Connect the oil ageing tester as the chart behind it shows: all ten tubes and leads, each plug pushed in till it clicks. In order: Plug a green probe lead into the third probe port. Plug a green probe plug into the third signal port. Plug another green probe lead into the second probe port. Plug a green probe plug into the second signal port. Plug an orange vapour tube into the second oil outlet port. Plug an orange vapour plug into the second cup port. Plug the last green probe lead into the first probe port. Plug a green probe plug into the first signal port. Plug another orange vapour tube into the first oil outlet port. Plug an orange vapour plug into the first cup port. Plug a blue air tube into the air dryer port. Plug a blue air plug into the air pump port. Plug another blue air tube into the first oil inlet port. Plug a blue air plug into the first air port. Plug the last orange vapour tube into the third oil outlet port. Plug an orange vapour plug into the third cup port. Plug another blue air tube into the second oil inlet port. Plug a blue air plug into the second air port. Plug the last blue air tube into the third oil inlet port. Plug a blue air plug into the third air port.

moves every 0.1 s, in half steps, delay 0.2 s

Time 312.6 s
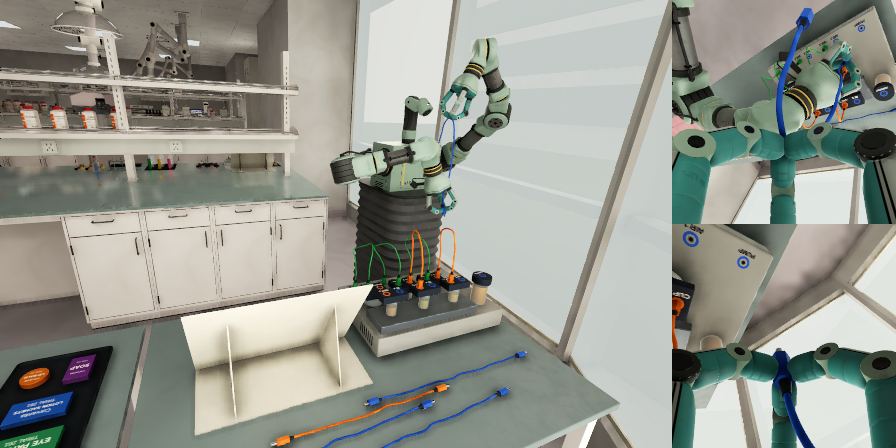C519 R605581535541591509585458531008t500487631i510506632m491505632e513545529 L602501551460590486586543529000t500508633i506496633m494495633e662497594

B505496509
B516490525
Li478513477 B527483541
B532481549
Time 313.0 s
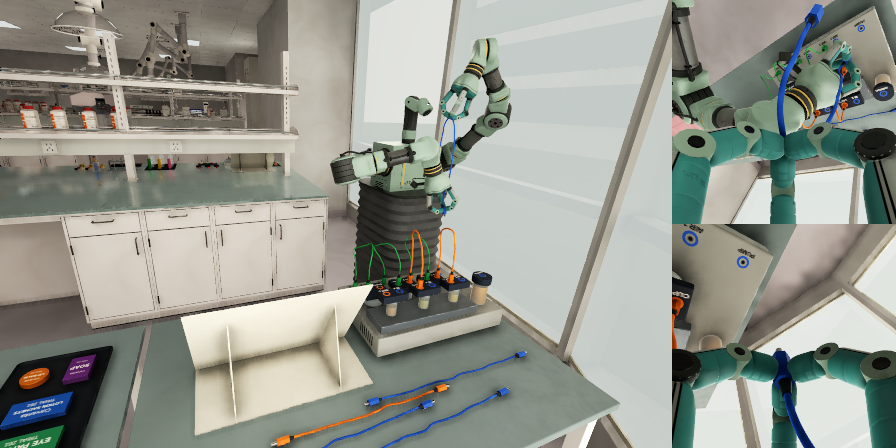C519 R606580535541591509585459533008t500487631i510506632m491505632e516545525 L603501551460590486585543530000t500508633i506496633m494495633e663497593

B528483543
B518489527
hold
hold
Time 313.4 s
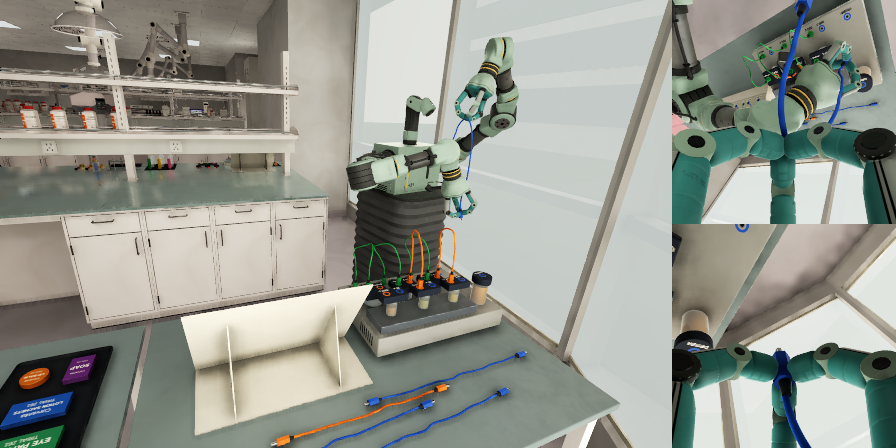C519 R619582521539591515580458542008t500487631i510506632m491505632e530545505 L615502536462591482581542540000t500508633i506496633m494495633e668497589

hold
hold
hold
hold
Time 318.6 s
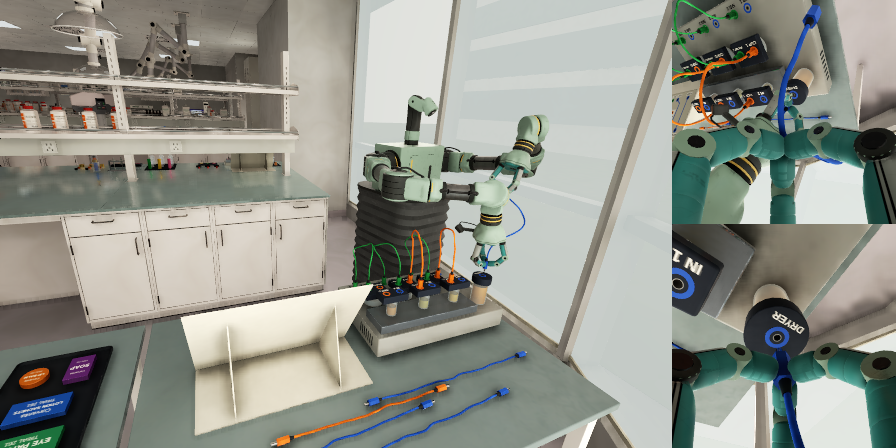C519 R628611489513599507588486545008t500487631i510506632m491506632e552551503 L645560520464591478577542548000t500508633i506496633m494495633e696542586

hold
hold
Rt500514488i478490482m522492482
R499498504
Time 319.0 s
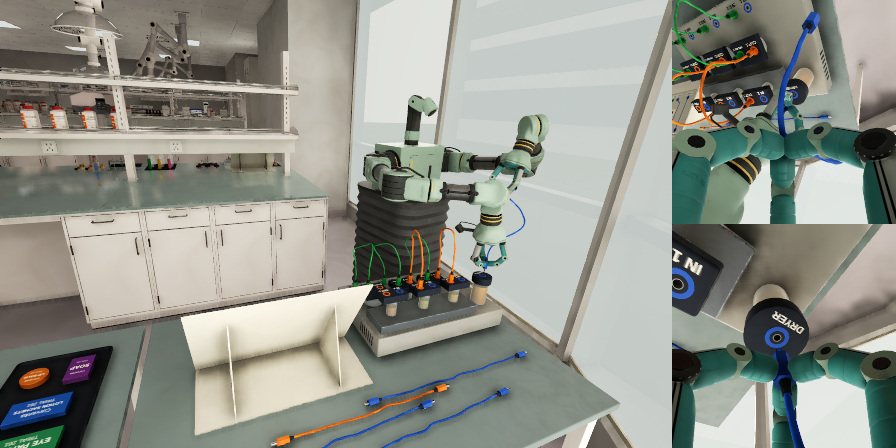C519 R628611489513599507588486545008t500487631i510506632m491506632e552551503 L645560520464591478577542548000t500508633i506496633m494495633e696542586

R498502506
R496508505500500497500
R496510505
R498512503
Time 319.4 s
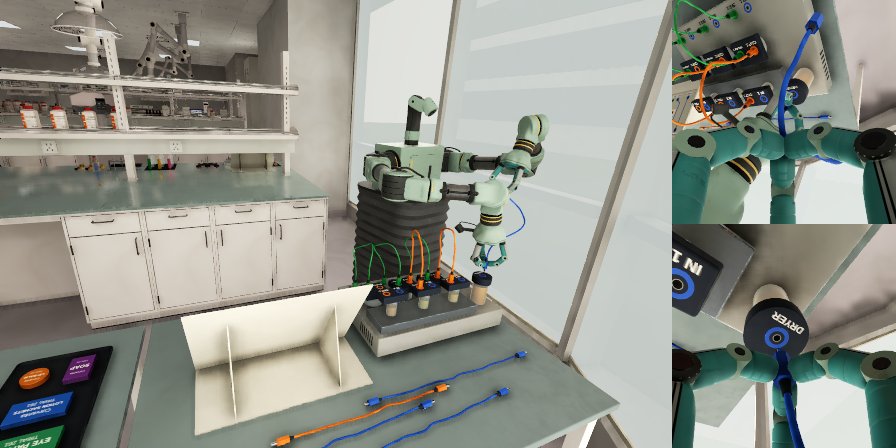C519 R628612489513599507588486545008t500487631i510506632m491506632e552551503 L645560520464591478577542548000t500508633i506496633m494495633e696542586

R499512504
R500512503
R500510503
R500510503
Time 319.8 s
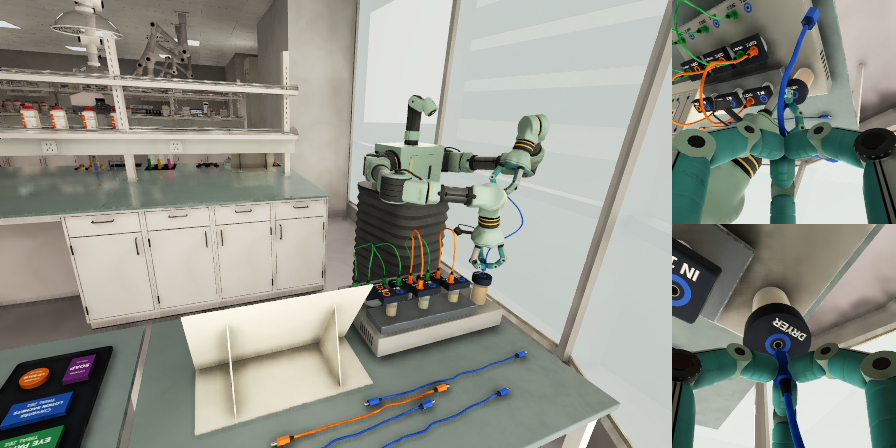C519 R627614489514599507588485545008t500487631i510506632m491506632e551553503 L645560520464591478577542548000t500508633i506496633m494495633e696542586

R499510504
R499510504
hold
hold
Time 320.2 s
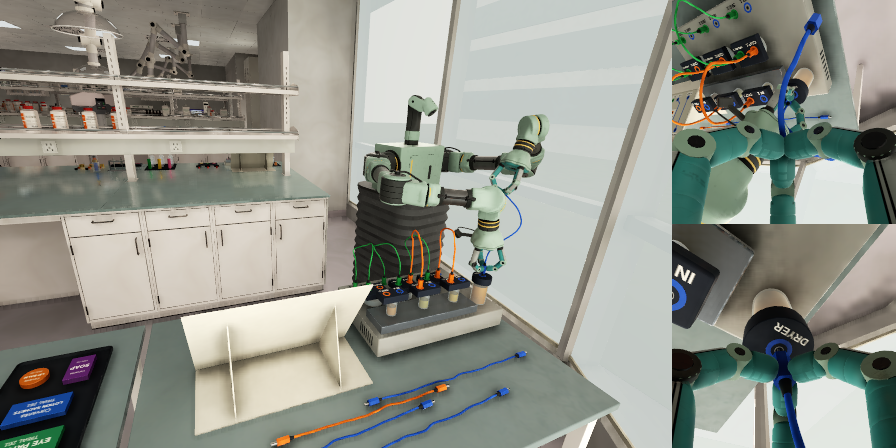C519 R627616489514599506588485545008t500487631i510506632m491506632e551554503 L645559520464591478577542548000t500508633i506496633m494495633e696542586

hold
hold
hold
R500510503
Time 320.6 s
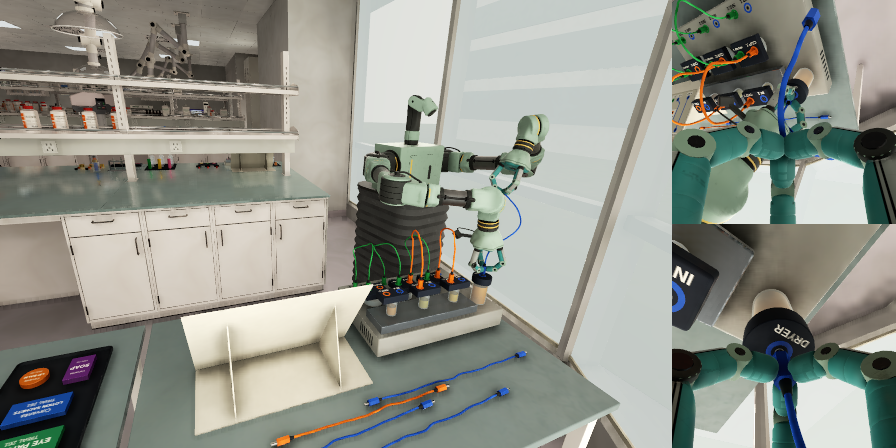C519 R627616489514599506588485545008t500487631i510506632m491506632e551554503 L645559520464591478577542548000t500508633i506496633m494495633e696542586

R500516503
R500522503
R499524504t500513489i479490483
hold
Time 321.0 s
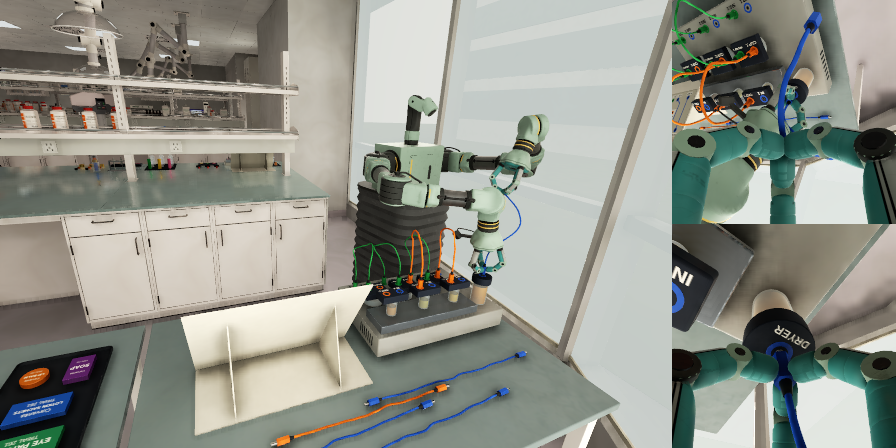C519 R628617489514599506588485545008t500487630i510507632m491506632e551555503 L645559521464591478577542548000t500508633i506496633m494495633e695542586

hold
R500508503
R500500503
hold
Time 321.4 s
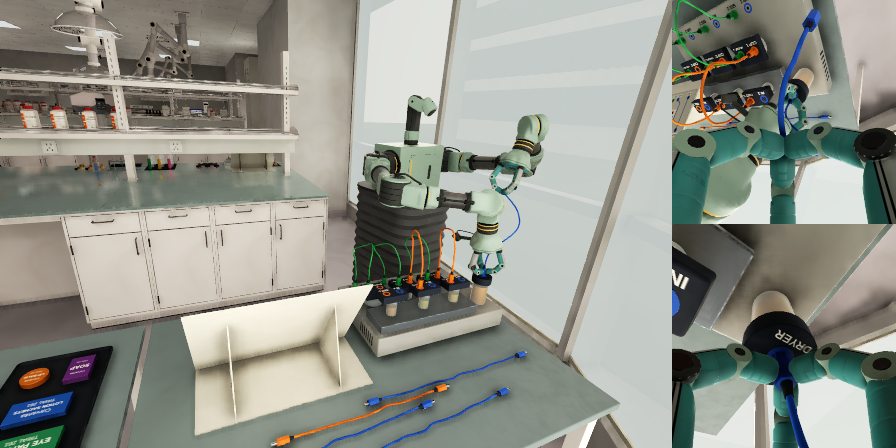C519 R628618489514599506588484545008t500487630i510507632m491507632e551556503 L645559520464591478577542548000t500508633i506496633m494495633e695542586

hold
hold
R499500504
hold
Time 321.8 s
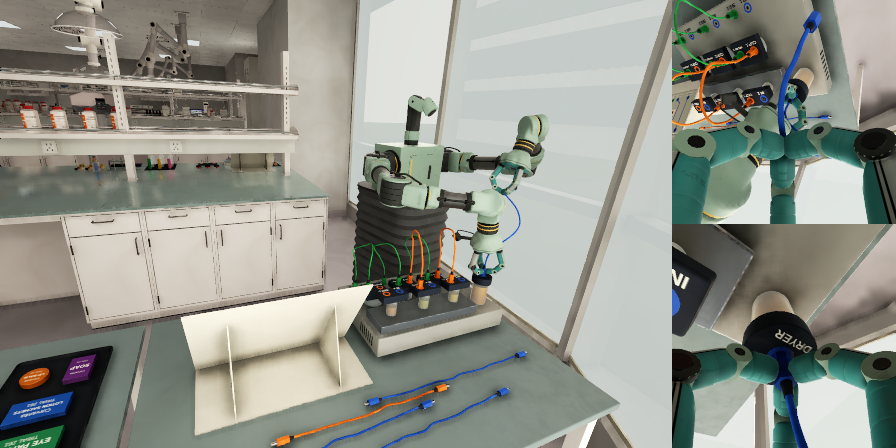C519 R628618489514599507588485545008t500487630i510507632m491506632e551556503 L645560520464591478577542548000t500508633i506496633m494495633e695542586

hold
R500498503t500510493i483492488m517492487
Rt500503497i493497496m507497496
R500496503t500499500i500500501m500501500
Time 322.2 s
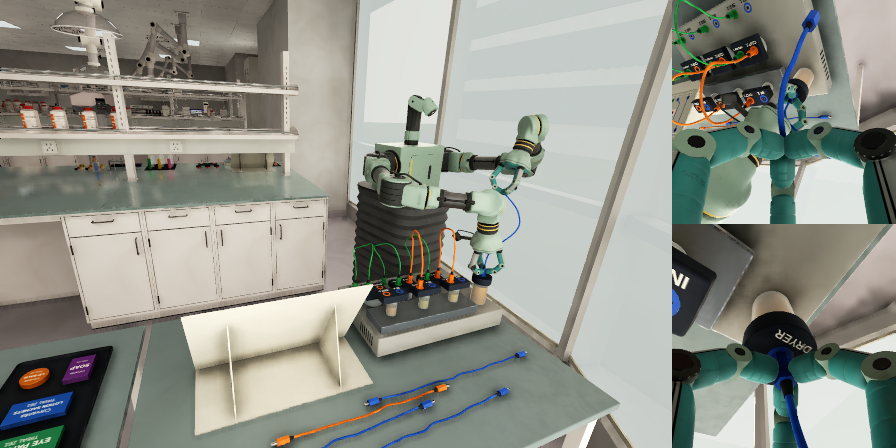C519 R627618489514599507588485545008t500487630i510507632m491506632e551555503 L645560520464591478577542548000t500508633i506496633m494495633e696542586

Rt500498499i501501500m499501500
R500492503t500497500i502502500m498502500
R498486503t500496500i503502500m497502500
R494470501t500496501i505503500m493504500
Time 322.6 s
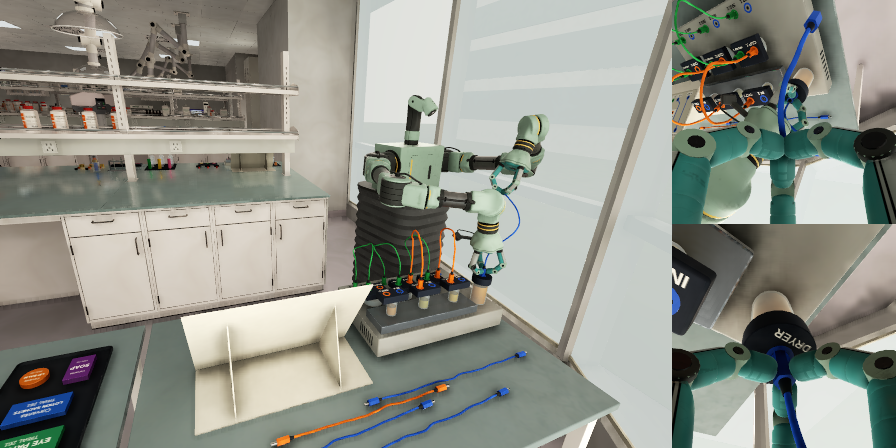C519 R628618489514599507588485545012t500485630i512507633m489507633e551555503 L645560520464591478577542548000t500508633i506496633m494495633e696542586

R487458497t500498501m494503500
R473448489t500499502i503501500m496501500
R458444483m499500500
R451432478
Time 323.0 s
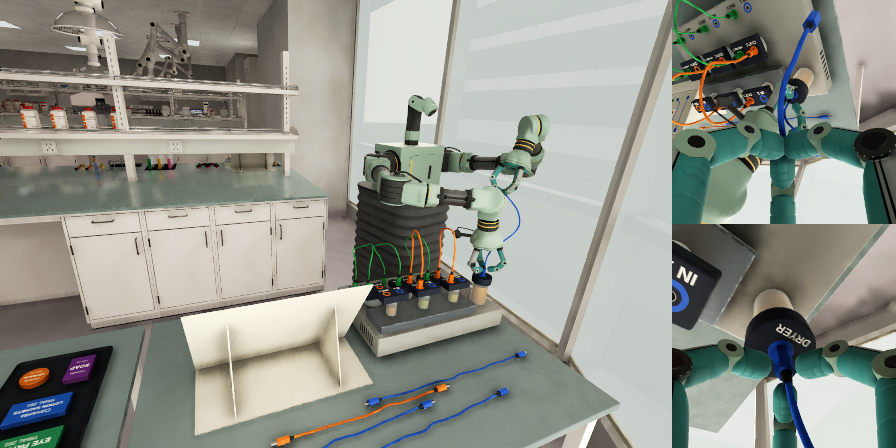C519 R626613489514599506588485545023t500481632i516510633m483510633e549552503 L645560520464591478577542548000t500508633i506496633m494495633e696542586

R455418480501500498500
R469396488502500497500 L495498504
R482380497503500492500 L489496504
R492372507507500488500 L476494505
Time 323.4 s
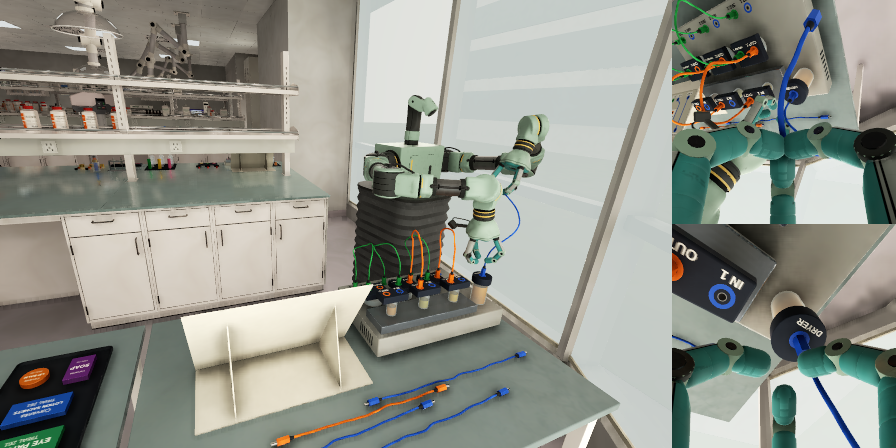C519 R619603485514599507588484545023t500481633i517510633m483510633e543546503 L645560520464591478577542548000t500508633i506496633m494495633e696542586

R492374517509500485500 L465490503
R483396542511500483500 L448488503
R470422568510500480500 L433486502
R458454597511500479500 L418484502
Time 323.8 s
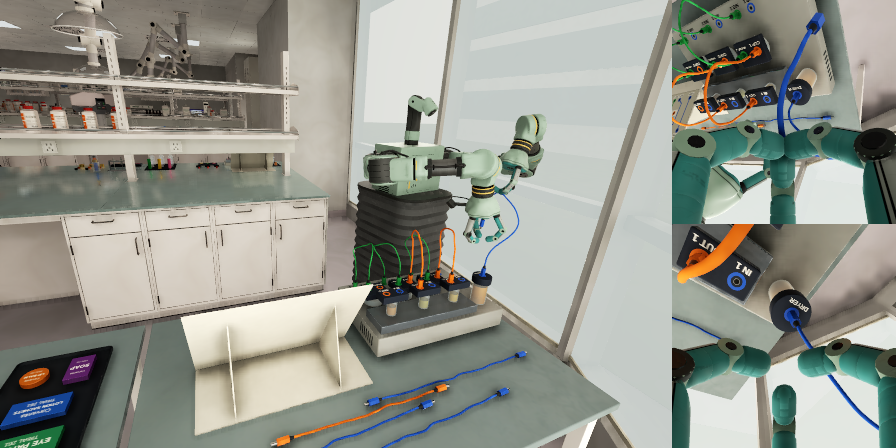C519 R618584486521597510587477544023t500481633i517510633m483510633e539537505 L642559520464591478577542548000t500508633i506496633m494495633e693542584

R452470615511500476500 L410482502
R448482627514500475500 L410482502
R448486629514500475500 L418482502499498502500
R450486628514500475500e409532526 L432484503
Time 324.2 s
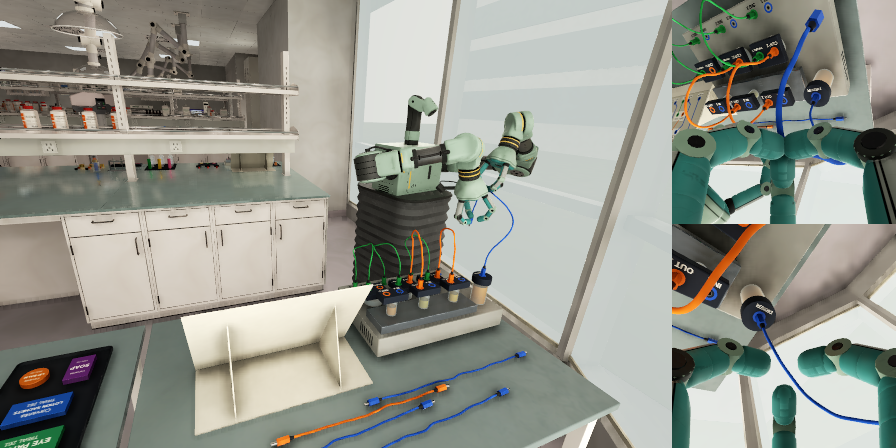C519 R612576500533593516583464542023t500481633i517510633m483510633e524540506 L629557520464591478577542548000t500508633i506496633m494495633e686540579

R453488620513498477500 L445488503
R462490599512498481500 L460490502
R471492574508498486500 L472492504
R484494543
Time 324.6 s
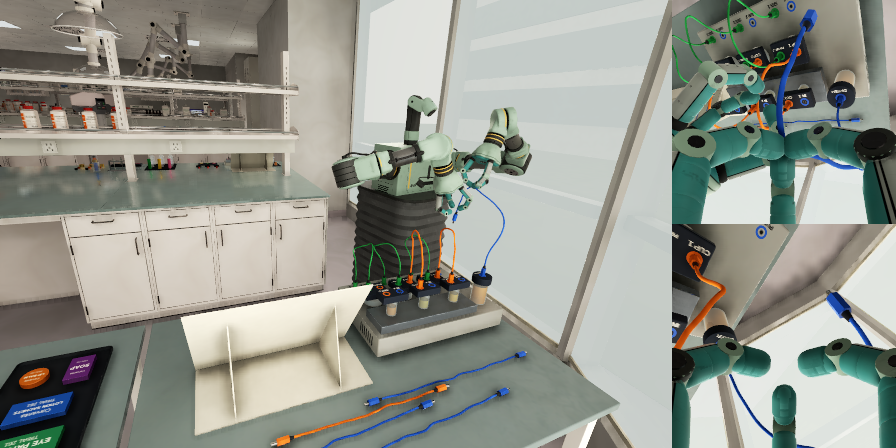C519 R603573522546586522577449539023t500481633i517510633m483510633e510545511 L617555520464591478577542548000t500508633i506496633m494495633e679539575

hold
L500498503
hold
hold
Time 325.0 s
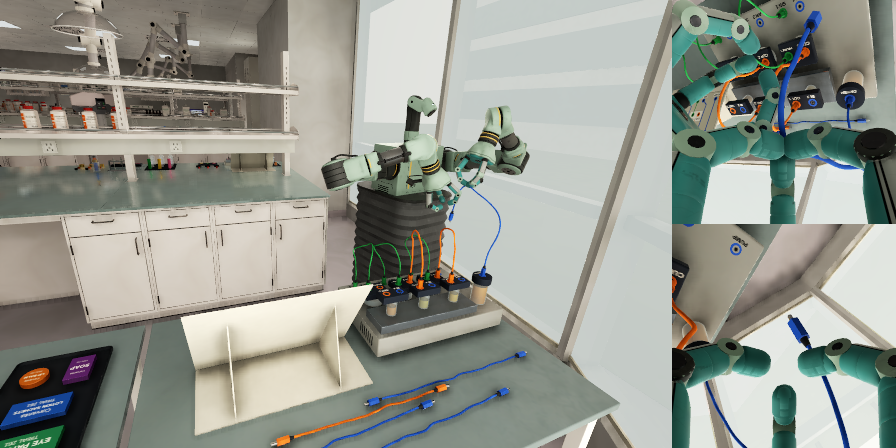C519 R601573527548584524575446538023t500481633i517510633m483510633e507546512 L615554520464591478577542548000t500508633i506496633m494495633e678539575

hold
hold
hold
R502498504t500499500
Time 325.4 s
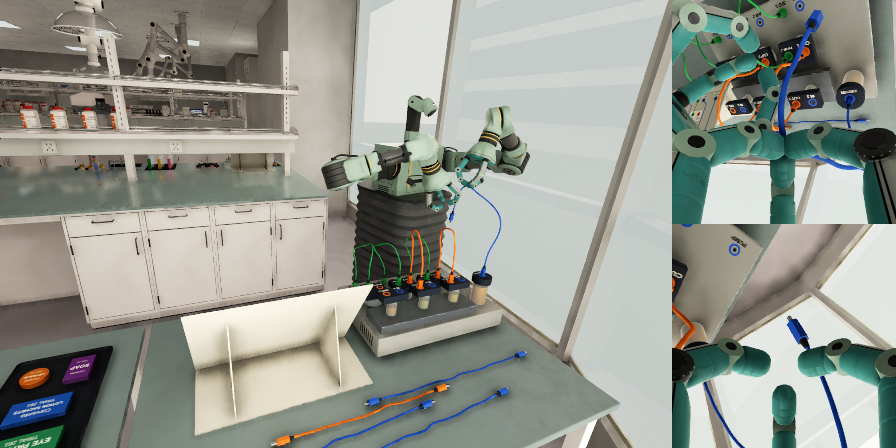C519 R601573527548584524575446538023t500481633i517510633m483510633e506546512 L615554519464590478577543548000t500508633i506496633m494495633e678539575

R508504509t500492500i506504500m493504500
R516512512501500498500
R529524522
R541534529502500497500i503501500m498501500
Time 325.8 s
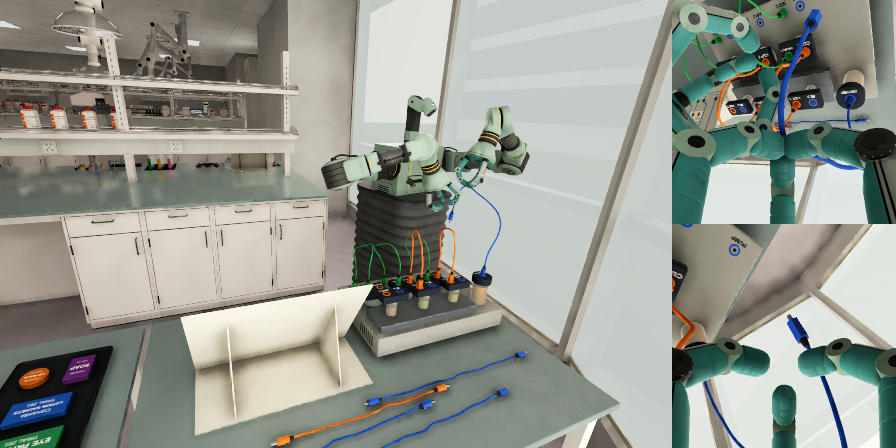C519 R601573527548584524575446538030t500476633i519511633m480512633e507547512 L615554520464591478577543548000t500508633i506496633m494495633e678539575

R546540533
R545542530
R539540525
R531536522
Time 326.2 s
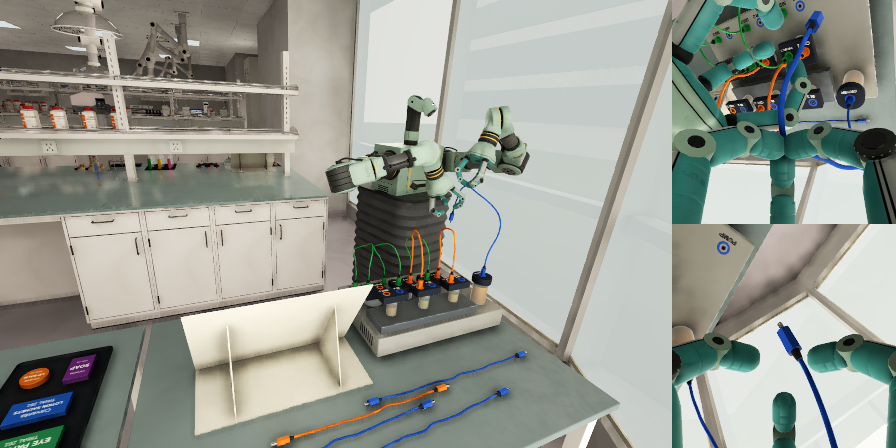C519 R607579531549583525574444538038t500473633i523513633m477514633e512550510 L615554519464591478577543548000t500508633i506496633m494495633e678539575

R523526515
R516518512
hold
hold
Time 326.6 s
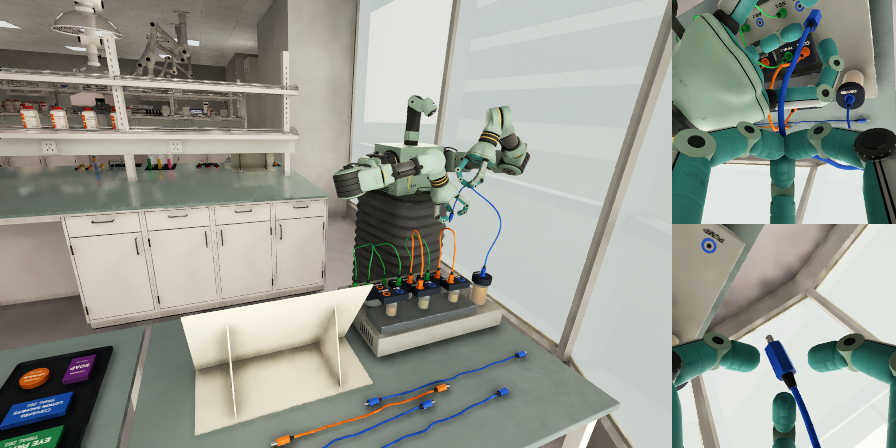C519 R612585534549583525574444538038t500473633i524513633m477514633e516552508 L615554519464591478577543548000t500508633i506496633m494495633e678539575

hold
R502498504
hold
hold
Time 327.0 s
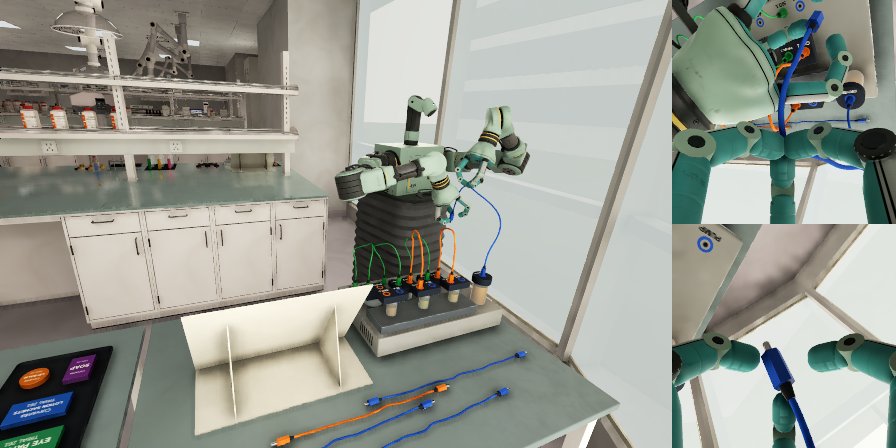C519 R613586534550583525574444538038t500473633i524513633m477514633e517553508 L615554520464591478577543548000t500508633i506496633m494495633e678539575

hold
hold
hold
hold
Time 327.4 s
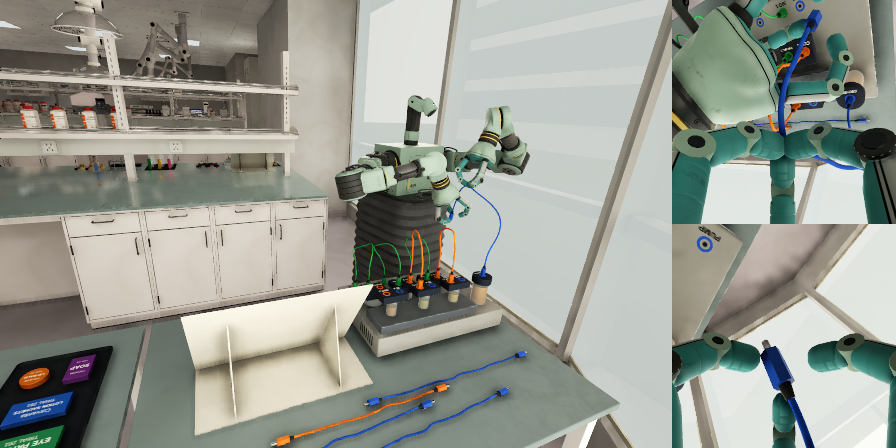C519 R613586534550583525574444538038t500473633i524513633m477514633e517553508 L615554520464591478577543548000t500508633i506496633m494495633e678539575

hold
hold
R496496505t500507500i495498500m504497500
R494496505
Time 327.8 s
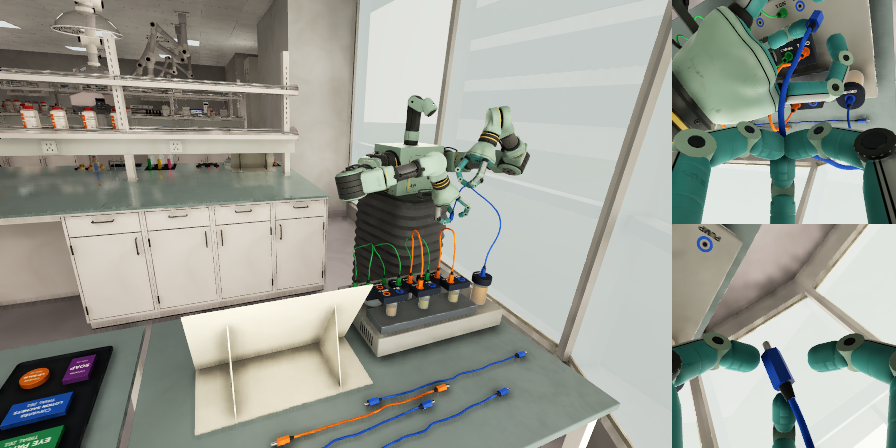C519 R613586534550583525574444538038t500473633i524513633m477514633e517553508 L615554520464591478577543548000t500508633i506496633m494495633e678539575

Ri496498500m504497500
R496496505t500503500i496497500m505498500
Rt500502500i496497500m505498500
Rt500503500i496497500m505498500
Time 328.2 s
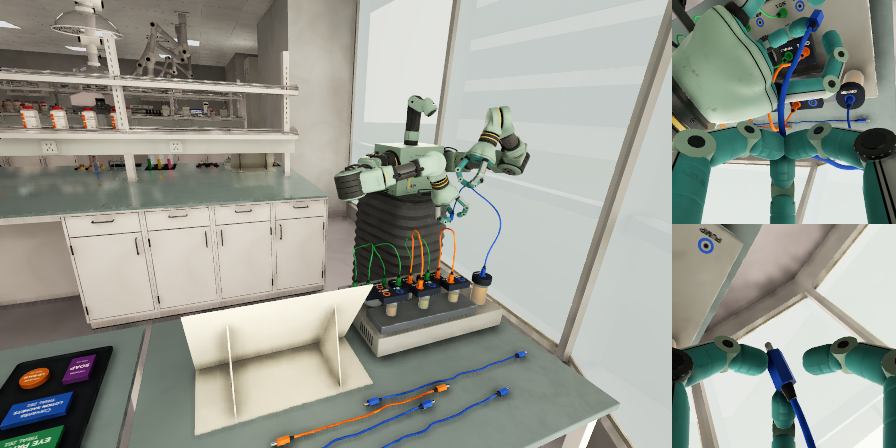C519 R612586534550583525574444538027t500479633i519511633m481511633e516553508 L615554520464591478577543548000t500508633i506496633m494495633e678539575

Rt500504500i495498500m504497500
Rt500504500i495498500m504497500
Rt500504500i495498500m504497500
Rt500504500i495497500m505497500
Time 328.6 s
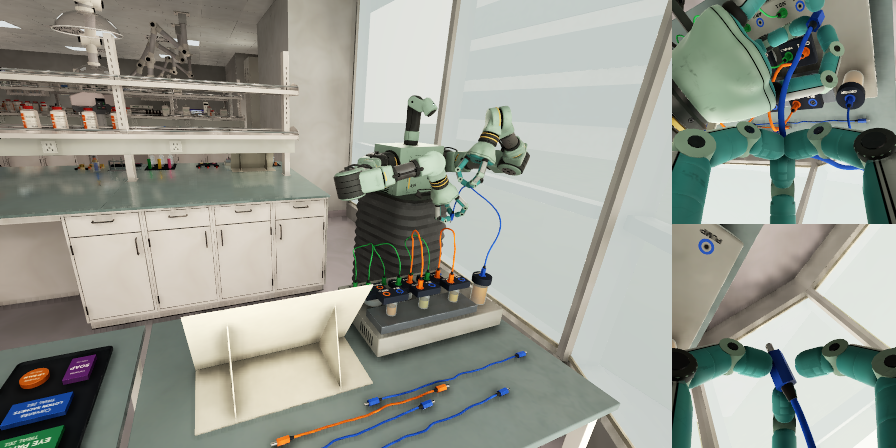C519 R612586534550583525574444538015t500484633i513508633m487508633e516553508 L615554519464591478577543548000t500508633i506496633m494495633e678539575

Rt500505499i500500499m500500499
Rt500505495i492495493m509496493
Rt500511491i484490485m517491485
Rt500514488i478487480m522488480
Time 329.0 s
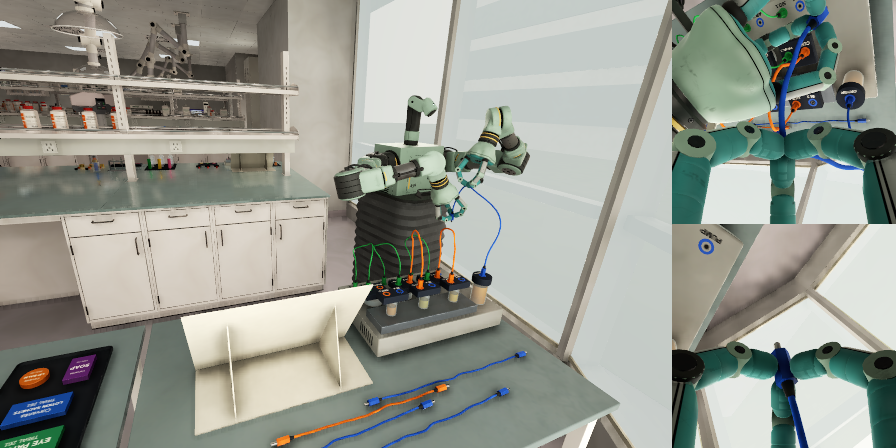C519 R612586534550583525574444538010t500488633i512507633m488507632e516553508 L615554520464591478577543548000t500508633i506496633m494495633e678539575

Rm520489483
hold
Rm519490485 Lt500485487i481511480m519512480
Rm519490484 Lt500497493i493504490m507505490
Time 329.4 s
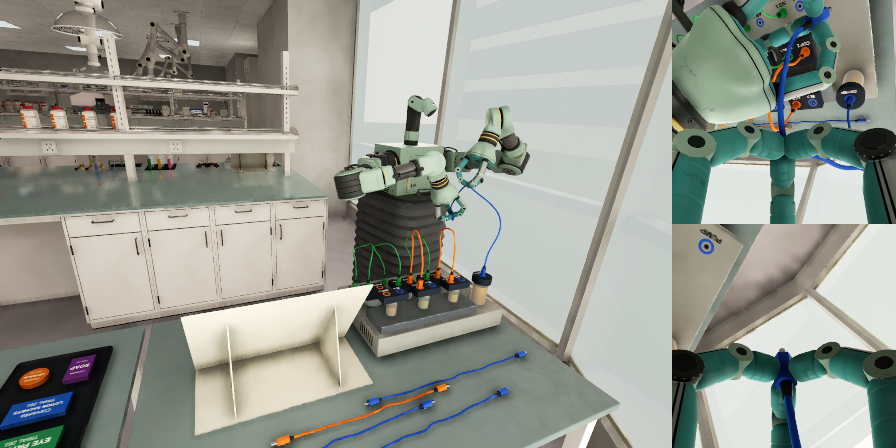C519 R612586534550583525574444538008t500488632i511506632m490505631e516553508 L615554520464591478577543548000t500508633i506496633m494495633e678539575

Lt500511500i508495498m491496498
Lt500516500i514492500m485492500
Lt500516501i515491502m484491502
Lt500508500m491495502
Lt500502500i506497501
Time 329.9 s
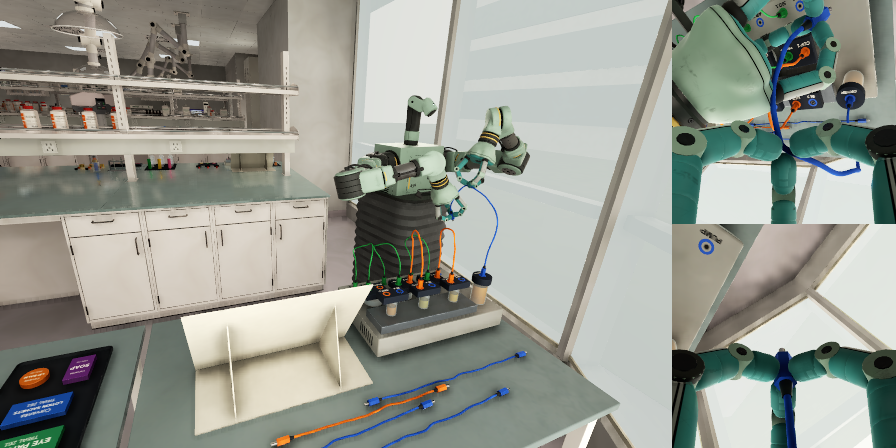C519 R612586534550583525574444538008t500488632i511506632m490505631e516553508 L615554519464590478577543548021t500520633i515491631m485491631e678539575

Lt500499500
hold
hold
hold
Rt500515488m519491485
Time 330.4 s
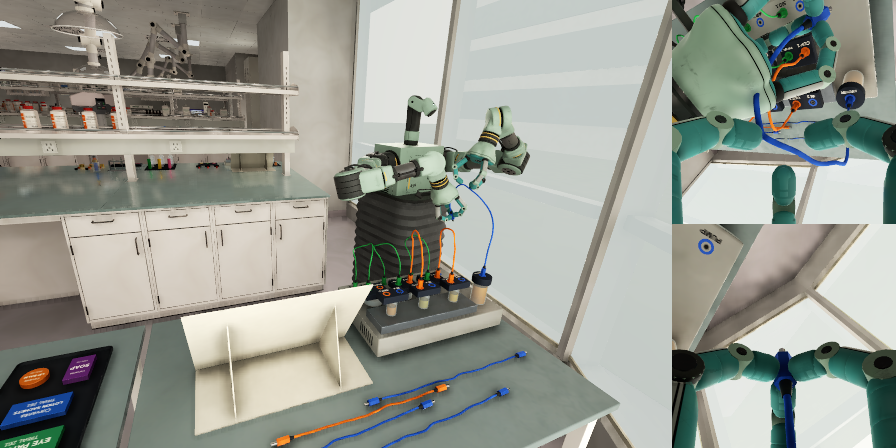C519 R612586534550583525574444538008t500488632i511506632m490505631e516553508 L615554519464590478576543548033t500524632i522487632m479488633e678539575

hold
Li500501500
L504496505
L508494509i500501501
L518492516i500501501
L529488522498502499500
L536486528502502494500i499500500
L541486529507502488500
L541490529511504479500
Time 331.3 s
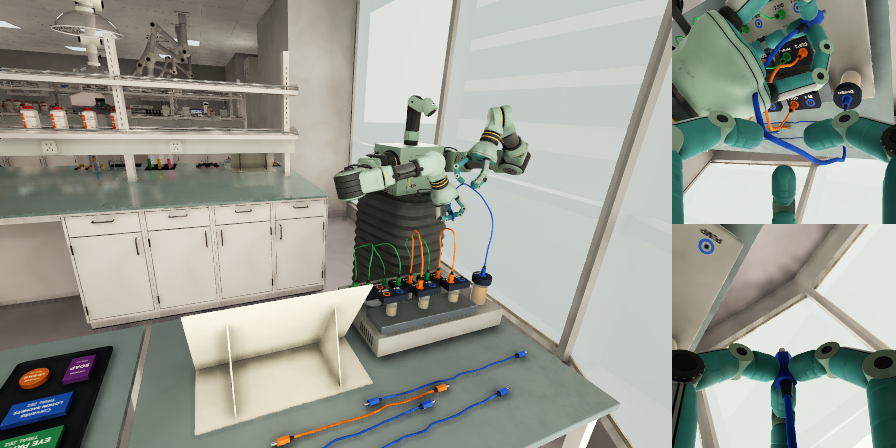C519 R612586534550583525574444538008t500488632i511506632m490505631e516553508 L618553521464591478577542548033t500524632i522488633m479488633e681538577

L538496526518504471500
L536500525520506465500
L533502526521506463500
L530500523518506466500
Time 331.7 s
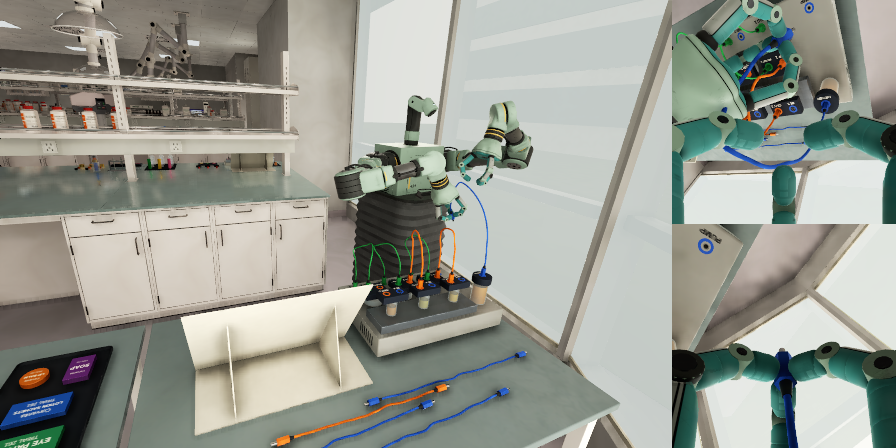C519 R612586534550583525574444538008t500488632i511506632m490505631e516553508 L624552526474595484582530549032t500524632i521488633m479488633e682529579

Rt500515487i478489480m518491486 L524500518515504474500
L517498513511502483500
hold
hold
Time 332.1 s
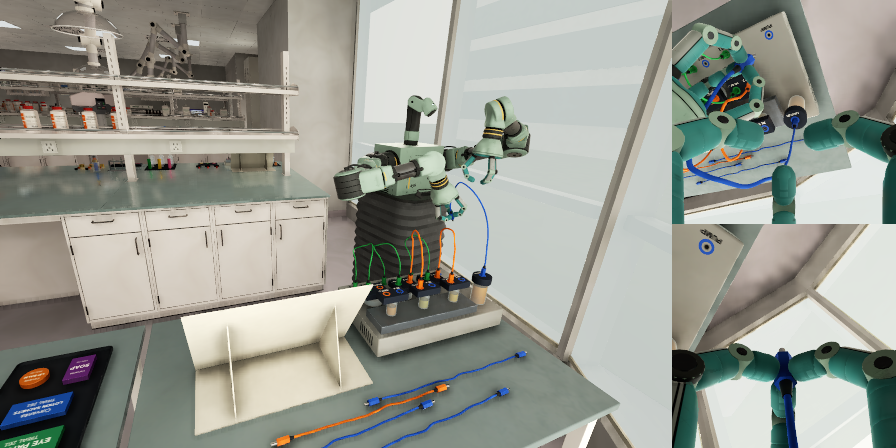C519 R612586534550583525574444538008t500488632i511506632m490505631e516553508 L629553529491599495587510548032t500524632i521488633m479488633e678520580

hold
hold
L512496514i499501499
R499498504 L526496528500502500500t500498499i496502498m503502498
R498506503498502503500 L554492551500504500500t500501500i499500500m500501500e558510532
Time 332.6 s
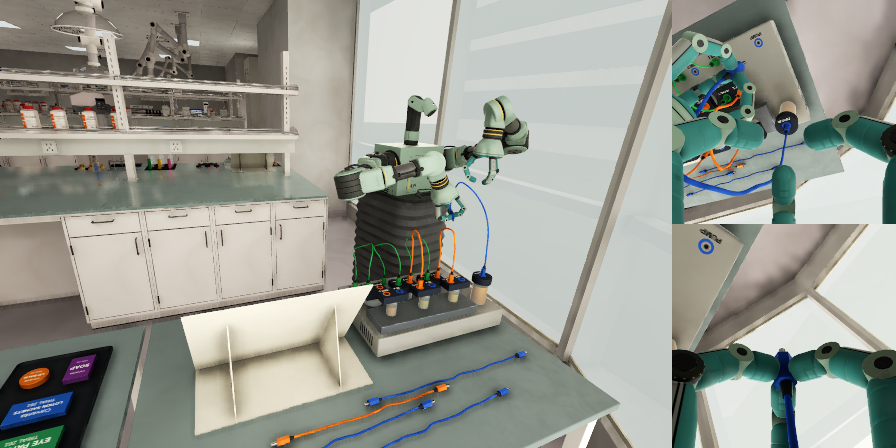C519 R612586534550583525574444538008t500488632i511506632m490505631e516553508 L630553529494600497587507548032t500524632i521488633m479488633e678519580

R495518504495502509500 L579488571499506502500t500498499i497502498m503502498
R492538504490502520500m518492487 L599486588499508502500t500500501i501500501m500500501
R488556503484500528500 L608486596499510502500
R483570502478500536500 L610486597500510500500
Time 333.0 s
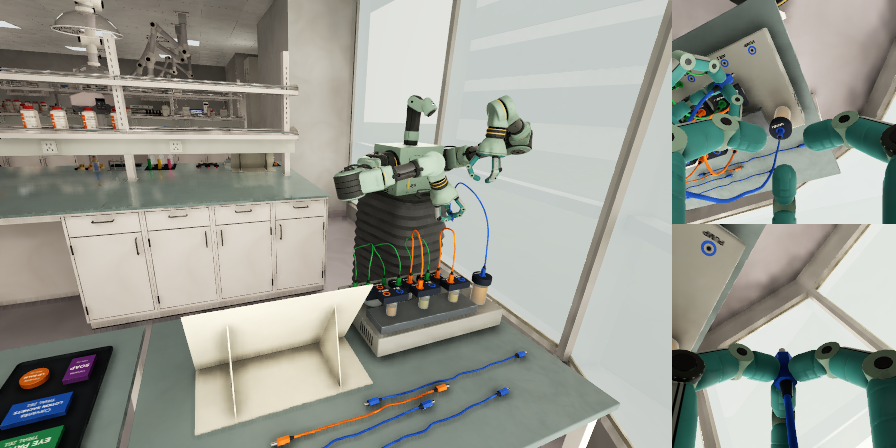C519 R612587534548584524576446538008t500488632i511506632m490505631e517553508 L638552536494600496588507546028t500523632i518489632m481489631e690521587

R479578501475500539500 L603486592502510501500
R478582503477502540500 L583488576
R478586503478502539500 L559490555502504501500
R479596501481500531500e556512490 L533494533500502500500
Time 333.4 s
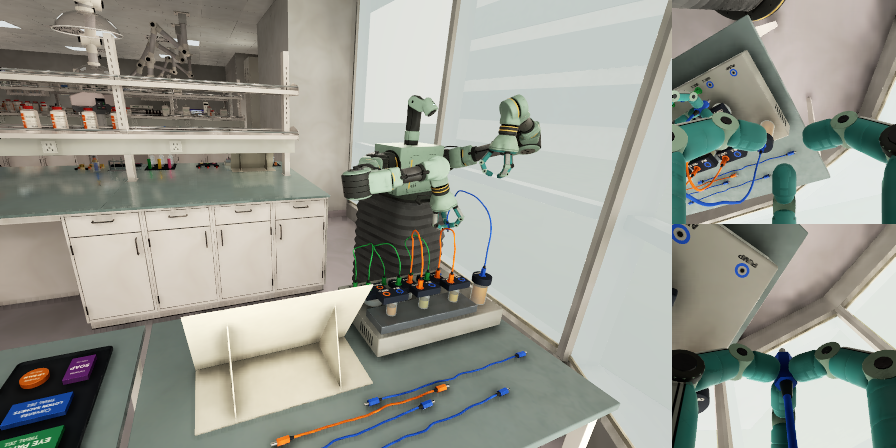C519 R608601534528595513585469543008t500488632i511506632m490505631e525552506 L657550553492600496591509541029t500523633i520489633m480489633e704521602

R482606501485500523500
R486614502492500514500
R492614504
R507602508
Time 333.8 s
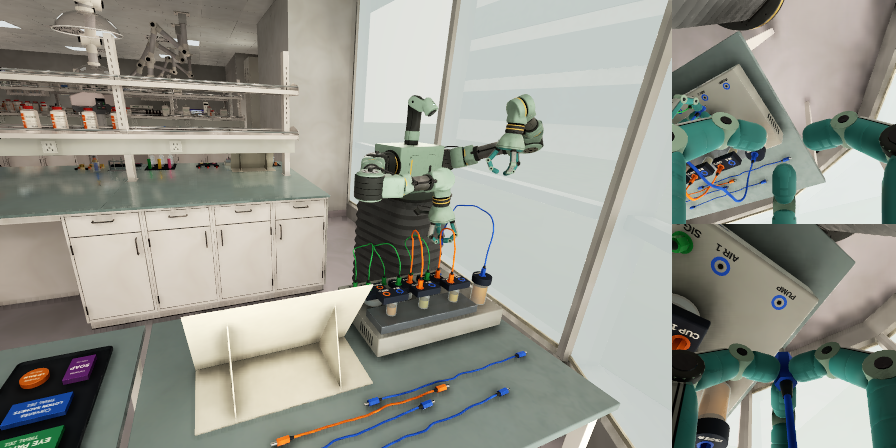C519 R605618534514599504588486545008t500488632i511506632m490505631e532556504 L662550557492600496591509540030t500523633i520489633m480489633e708521607

R520584513
R527558514
R525536514
R515518509
